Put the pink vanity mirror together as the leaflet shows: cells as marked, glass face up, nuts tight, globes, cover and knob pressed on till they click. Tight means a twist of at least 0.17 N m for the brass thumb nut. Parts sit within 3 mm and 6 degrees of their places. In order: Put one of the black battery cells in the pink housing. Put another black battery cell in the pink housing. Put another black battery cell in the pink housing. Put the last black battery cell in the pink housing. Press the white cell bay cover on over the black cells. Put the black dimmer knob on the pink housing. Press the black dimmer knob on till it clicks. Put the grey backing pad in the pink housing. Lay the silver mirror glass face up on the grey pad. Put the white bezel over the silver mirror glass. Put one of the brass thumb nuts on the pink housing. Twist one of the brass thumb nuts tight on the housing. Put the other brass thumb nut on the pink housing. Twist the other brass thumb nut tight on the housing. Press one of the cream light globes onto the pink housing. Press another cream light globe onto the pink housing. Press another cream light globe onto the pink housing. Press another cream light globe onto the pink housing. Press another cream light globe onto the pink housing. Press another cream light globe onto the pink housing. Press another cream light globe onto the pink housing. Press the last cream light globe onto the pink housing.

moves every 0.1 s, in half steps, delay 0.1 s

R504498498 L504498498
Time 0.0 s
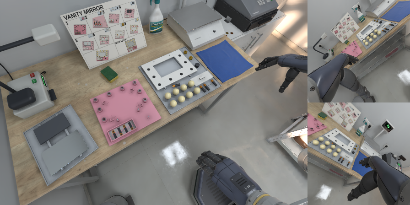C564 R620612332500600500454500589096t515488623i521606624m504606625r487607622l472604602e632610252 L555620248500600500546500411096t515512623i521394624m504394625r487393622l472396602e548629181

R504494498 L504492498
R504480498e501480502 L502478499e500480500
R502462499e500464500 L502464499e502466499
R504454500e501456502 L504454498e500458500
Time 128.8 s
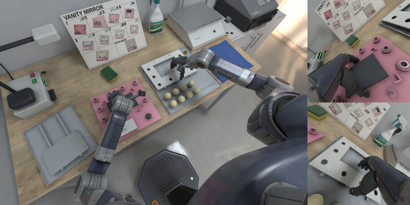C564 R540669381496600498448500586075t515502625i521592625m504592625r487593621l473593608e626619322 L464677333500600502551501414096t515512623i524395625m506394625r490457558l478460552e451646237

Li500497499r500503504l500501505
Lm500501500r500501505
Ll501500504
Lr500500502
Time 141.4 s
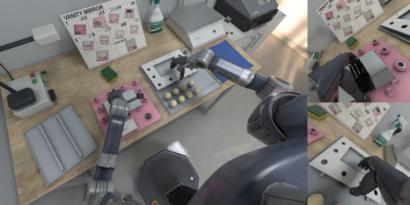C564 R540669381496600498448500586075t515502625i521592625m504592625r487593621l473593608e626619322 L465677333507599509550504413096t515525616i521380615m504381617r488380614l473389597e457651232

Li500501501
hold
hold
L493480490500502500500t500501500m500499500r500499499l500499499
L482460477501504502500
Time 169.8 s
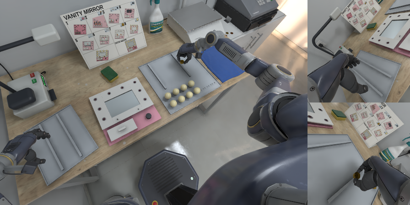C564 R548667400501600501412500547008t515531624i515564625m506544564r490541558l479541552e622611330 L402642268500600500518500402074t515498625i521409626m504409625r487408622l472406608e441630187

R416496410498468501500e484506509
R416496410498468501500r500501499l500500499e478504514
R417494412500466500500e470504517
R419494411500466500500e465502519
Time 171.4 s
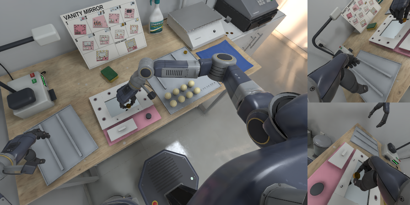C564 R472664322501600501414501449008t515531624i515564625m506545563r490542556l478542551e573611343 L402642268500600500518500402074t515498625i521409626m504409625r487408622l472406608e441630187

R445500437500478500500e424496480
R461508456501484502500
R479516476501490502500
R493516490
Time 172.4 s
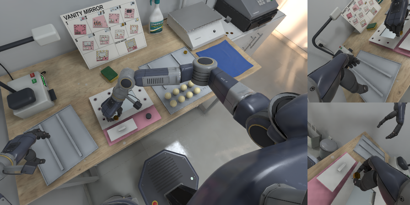C564 R460667309500600501423501436008t515531624i515564625m506545563r490542556l478542551e554611338 L402642268500600501518501402074t515498625i521409626m504409625r487408622l472406608e441630187

R505498502
hold
Rt502510498r500501500
hold
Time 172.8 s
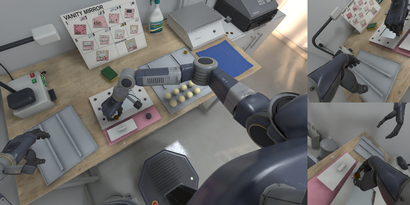C564 R460667309500600501423501436008t515531624i515564625m506545563r490542556l478542551e554611338 L402642268500600501518501402074t515498625i521409626m504409625r487408622l472406608e441630187

hold
R504506498496500502500
R504512498493500503500
R504514500494500502500
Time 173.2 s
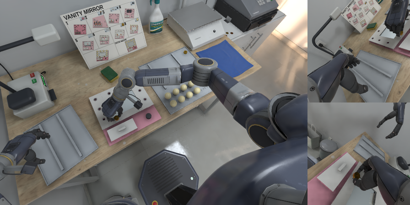C564 R460668309500600499423499436009t516531624i515564625m506545563r490543556l478542551e555612338 L402642268500600501518501402074t515498625i521409626m504409625r487408622l472406608e441630187

R503514501
R502512499
R501510497
hold
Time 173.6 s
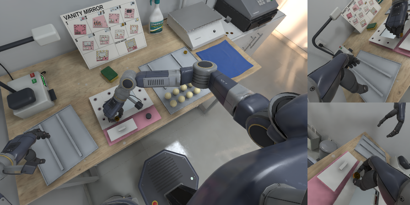C564 R460671309499600497423497436009t516531625i515564625m506545563r490543556l478542551e555615337 L402642268500600501518501402074t515498625i521409626m504409625r487408622l472406608e441630187

R504500498
Rt500511496
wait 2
R504500498498506501500
R504500498498514501500
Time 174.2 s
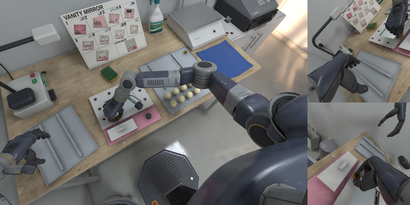C564 R460671309499600497423497436009t516530624i515564625m506545563r490543556l478542551e555615337 L402642268500600501518501402074t515498625i521409626m504409625r487408622l472406608e441630187

R504500498500530500500e517494510
R504500498502548499500
R504500498502562499500e527516502
R504500498500572500500e525548483
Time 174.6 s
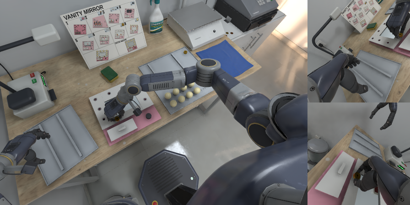C564 R460671309499600498408498460009t514531624i516564625m506545563r490543556l478542551e559614339 L402642268500600501518501402074t515498625i521409626m504409625r487408622l472406608e441631187

R504500498501578502500
R504500498501580502500
R502500499500582500500
R502500499500590500500
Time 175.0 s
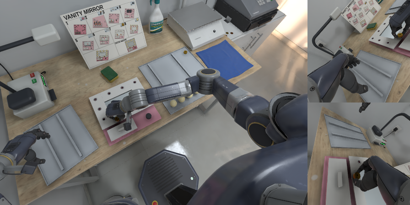C564 R460671309497600499402497518009t514531624i516564625m506545563r490543556l478542551e562623334 L402642268500600501518501402074t515498625i521409626m504409625r487408622l472406608e441630187

R502500499500600500500
R501500497502606499500t503511498e419516443
R502500499502608499500
R502500499502594499500e417488448
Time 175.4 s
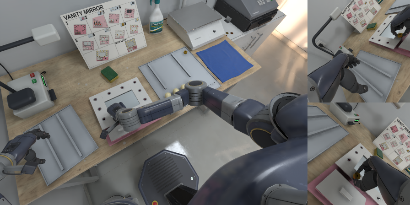C564 R460671309496600501441497581009t514530624i516563625m506545563r490543556l478542551e550630324 L402642268500600500518501402074t515498625i521409626m504409625r487408622l472406608e441630187

R503500497502570499500
R502500499502542499500
R502500499499518498500
hold
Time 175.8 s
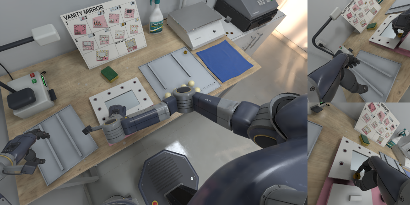C564 R460671309497600503482496598009t514530624i516563625m506545563r490543556l478542551e538629315 L402642268500600501518501402074t515498625i521409626m504409625r487408622l472406608e441630187

hold
Rt504511497i501491497
R502500499500498500500t502505499i501496499
R502500499500492500500t500499500i501500500
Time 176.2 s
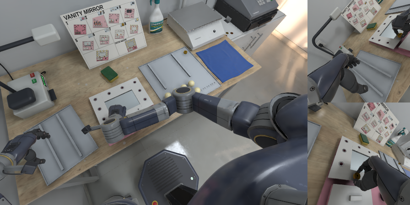C564 R460671309498600503482497598009t514530624i515564625m507545563r490543556l478542551e537628315 L402642268500600501518501402074t515498625i521409626m504409625r487408622l472406608e441630187

R502500499502476499500t500498500i500501500e514496518
R503500501501458497500t500497500i500503500
R503500501498432496500t500496500i500504500
R504500500498410496500t500492500i500507500m500499503r500499502l500499502e568498553
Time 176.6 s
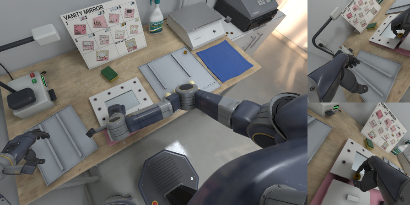C564 R460672309498600503459497591013t514527624i516566625m506545563r490543556l478542551e540628318 L402643268500600501518501402074t515498625i521409626m504409625r487408622l472406608e441630187

R506500499499402498500m500499507r500497504l500499503
R504500498499400498500t501496500i499504500m500498507r500498506l501497504e566482552
R502500499499404498500m500500506r500500504l501499505
R502498499497410499500m500501505r500500503
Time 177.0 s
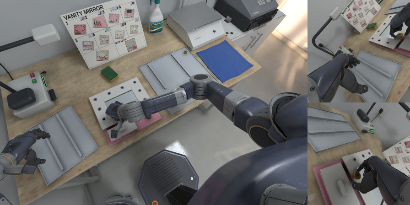C564 R460672309500600502408499539022t515520624i515573625m506543570r490540561l478539555e555626330 L402642268500600501518501402074t515498625i521409626m504409625r487408622l472406608e441630187

R502498499497416499500r500500502l500500503
R503498501497422499500r500500502
R503498501497426499500r500500502l500500502
R503498501498424501500r500500502
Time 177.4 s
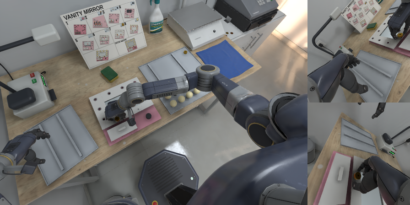C564 R460672309501600501402501478024t515520624i515573625m507544574r490541564l478539558e560620336 L402642268500600501518501402074t515498625i521409626m504409625r487408622l472406608e441630187

R502498499498422501500
R502498499498418501500e451488486
R502498499498412501500
R502496499499414503500
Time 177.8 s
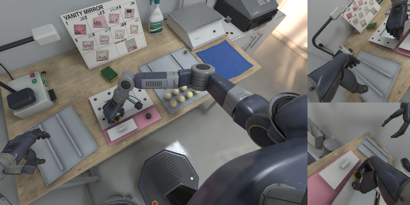C564 R460672309501600500433501426024t515520624i515573625m507544574r490541566l478539559e554617335 L402642268500600501518501402074t515498625i521409626m504409625r487408622l472406608e441631187

R501498497501428502500
R503496501500452500500
R507492510500478500500
R507490521
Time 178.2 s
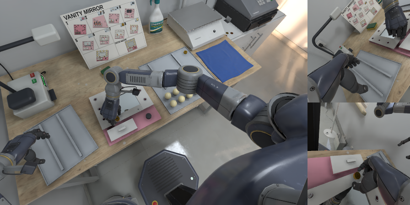C564 R460671310500600500473500404024t515520624i515573625m507544574r490541566l478539559e540613329 L402643268500600501518501402074t515498625i521409626m504409625r487408622l472406608e441631187

R499494524
R492498523
R492498523502500499500
R498500525i501494500
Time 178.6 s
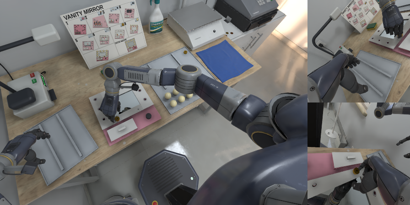C564 R459670314500600500474500403026t515520624i514579625m507544574r490541566l478539559e537611328 L402642268500600501518501402074t515498625i521409626m504409625r487408622l472406608e441631187

R507500527i501492500
R516500528i501491500e502490506
R531500526i502491499e518496516
R539500514i502494499e531506522
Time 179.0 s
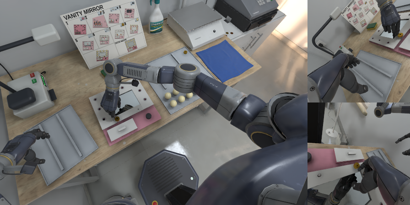C564 R460671320500600500474500403023t515520624i515572626m507544574r490541566l478539559e536609328 L402642268500600501518500402074t515498625i521409626m504409625r487408622l472406608e441630187

R539500494i500501500
R531498476i499503501
R515500463
R499500461i500502500
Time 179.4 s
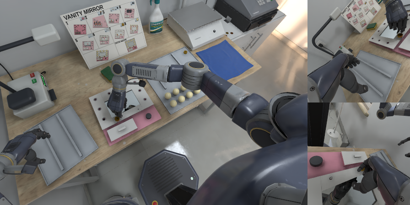C564 R467671318500600500474500403023t515520625i515572626m507544574r490541566l478539559e545612333 L402642268500600501518501402074t515498625i521409626m504409625r487408622l472406608e441630187

R486498471
R478498483
R476498495i499501500
R475498502
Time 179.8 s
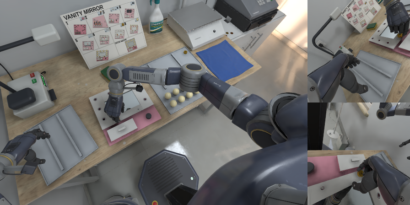C564 R463671312501600500474500403024t515520625i517574626m507544574r490541566l478539559e542612331 L402642268500600501518501402074t515498625i521409626m504409625r487408622l472406608e441630187

R478498509
R484498518
R492498523i499495499
R500498526i499494499
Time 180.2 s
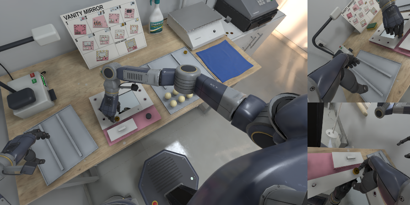C564 R459671314500600500474500403026t515520624i514578626m507544574r490541566l478539559e537611328 L402643268500600501518501402074t515498625i521409626m504409625r487408622l472406608e441630187

R507498527i500492499
R516498528i501492499
R529500527i502491499
R539500516e532502523
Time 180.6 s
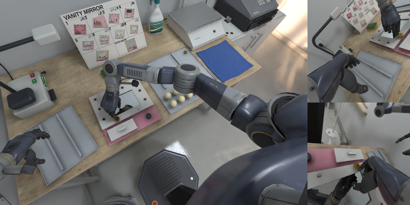C564 R460671320500600500474500404024t515520624i514573625m507544574r490541566l478539559e536610328 L402643268500600501518500402074t515498625i521409626m504409625r487408622l472406608e441630187

R540498496i501500500
R532498478i500503501
R516500465
R500498463
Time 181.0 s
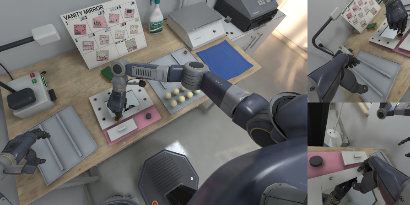C564 R467671318500600500474500403023t515520625i515572625m507544574r490541566l478539559e544612333 L402642268500600501518501402074t515498625i521409626m504409625r487408622l472406608e442630187

R485498470i500501500
R477500482
R476498495
R476498504
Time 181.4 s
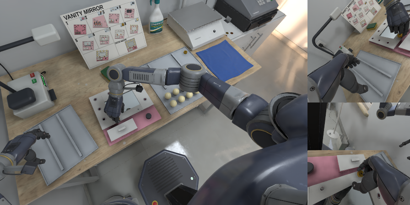C564 R463671312501600500474500403024t515520624i516574626m507544574r490541566l478539559e542612331 L402642268500600501518501402074t515498625i521409626m504409625r487408622l472406608e442630187

R479498511i498499500
R484498518i498496500
R492498523i499495499
R499498524i500493499
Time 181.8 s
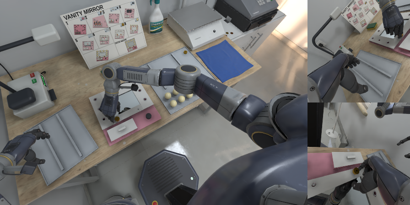C564 R458671314500600500474500403026t515520624i514578626m507544574r490541566l478539559e537611328 L402643268500600501518501402074t515498625i521409626m504409625r487408622l472406608e441630187

R507498525
R518498527i501493499
R530498524i502492499
R539500514e532504523
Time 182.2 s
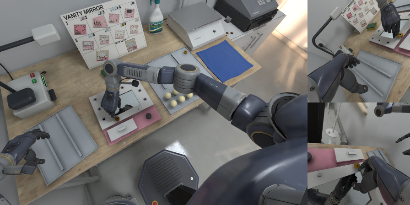C564 R460671320500600500474500404024t515520624i514573625m507544574r490541566l478539559e536610328 L402643268500600501518501402074t515498625i521409626m504409625r487408622l472406608e441630187

R540498496i500500501
R532498478i500503501
R515500463
R499500461i500502500
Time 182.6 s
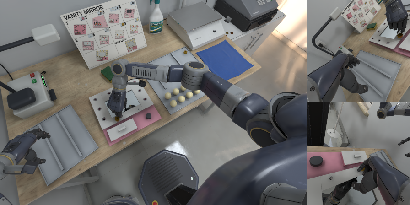C564 R467671318500600500474500403023t515520625i515572626m507544574r490541566l478539559e545612333 L402642268500600501518500402074t515498625i521409626m504409625r487408622l472406608e442630187

R484498472
R478498483
R476498495
R477498497
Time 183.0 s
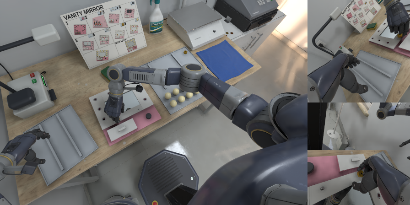C564 R463671312501600500474500403024t515520625i516574626m507544574r490541566l478539559e542613331 L402642268500600501518501402074t515498625i521409626m504409625r487408622l472406608e442630187

R484498487
R490498481i499497499
R498498486
hold
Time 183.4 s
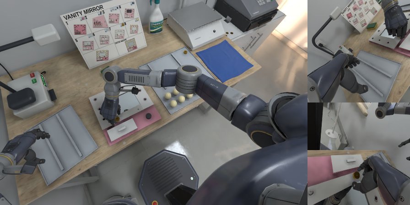C564 R459671309500600500474500403024t515520624i515574625m507544574r490541566l478539559e538612328 L402643268500600500518500402074t515498625i521409626m504409625r487408622l472406608e441630187

hold
hold
R506498508
R506498519i500500501
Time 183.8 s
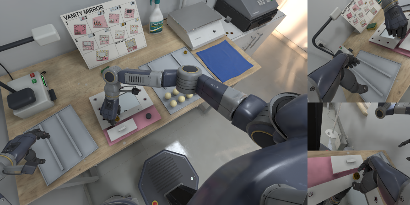C564 R460671309500600500474500403024t515520624i515573625m507544574r490541566l478539559e539612328 L402642268500600501518501402074t515498625i521409626m504409625r487408622l472406608e441630187

R501498523
R494498522
R493498520
R497500523i501494499
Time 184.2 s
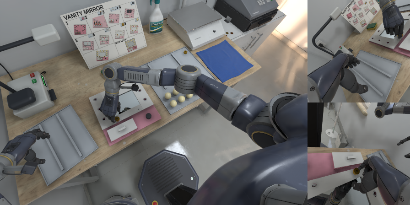C564 R459671314500600500474500403026t515520625i514578626m507544574r490541566l478539559e537611328 L402642268500600501518501402074t515498625i521409626m504409625r487408622l472406608e441630187

R505500526i501493499
R512500528i501492499
R526498526i501491499e513494514
R538498518i502493499e530500524
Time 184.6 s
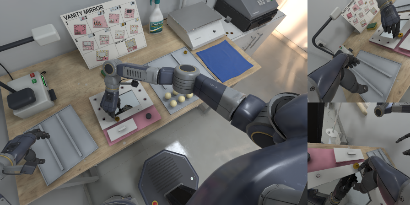C564 R459671319500600500474500404024t515520624i514574625m507544574r490541566l478539559e536610327 L402643268500600501518500402074t515498625i521409626m504409625r487408622l472406608e441630187

R539498501i501500500
R535498481i500503501
R520500465
R503500462i499502500
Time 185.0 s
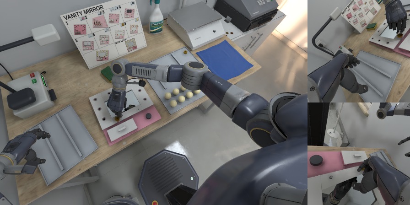C564 R467671318500600500474500404023t515520625i516572626m507544574r490541566l478539559e544612333 L402642268500600500518500402074t515498625i521409626m504409625r487408622l472406608e441630187

R489498468
R478498479
R477498492
R475498502
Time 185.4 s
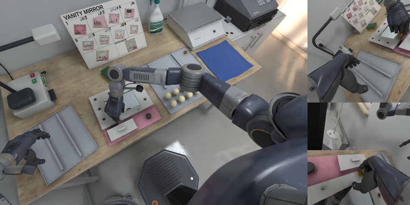C564 R464671312501600500474500403023t515520625i516573625m507544574r490541566l478539559e543613331 L402642268500600501518501402074t515498625i521409626m504409625r487408622l472406608e441630187

R476498510
R482498514
R489498520i499495500
R497498523i500494500
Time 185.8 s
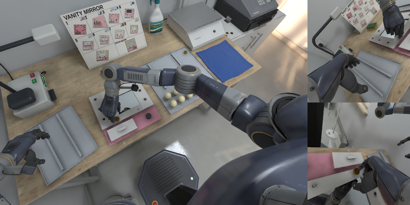C564 R459671313501600500474500403026t515520625i515578626m507544574r490541566l478539559e537611328 L402643268500600501518501402074t515498625i521409626m504409625r487408622l472406608e441630187

R505498528i500492499
R514498527i501493499
R526500526i502492499
R536500519e528502521
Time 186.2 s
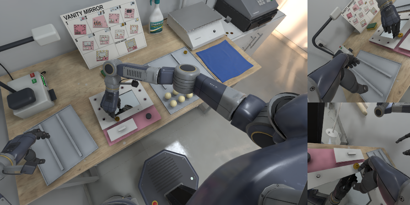C564 R459671319500600500474500404023t515520624i514573625m507544574r490541566l478539559e536610327 L402643268500600501518500402074t515498625i521409626m504409625r487408622l472406608e441630187

R539498501i501500500e537506526
R536498482i500503501
R521500467
R503498462i499502500
